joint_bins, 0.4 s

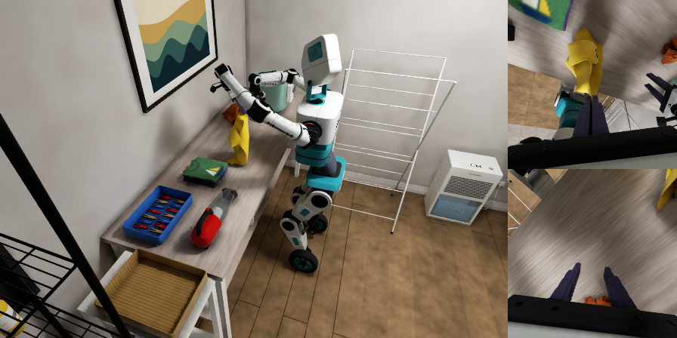R joints 99 35 -85 94 98 -100 -69, 475 -155 132, -1 0 -100, 77 64 -1, 52. L joints 133 31 -111 69 -32 109 78, 421 159 337, -30 -29 -91, 58 -81 6, 3. Torso joints 335. Base. Camera -154 1512 1111, 28 -73 -62, -93 -36 0

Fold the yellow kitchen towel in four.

128 128 128 128 128 128 128 104 131 129 133 108 156 129 164 1 128 128 128 128
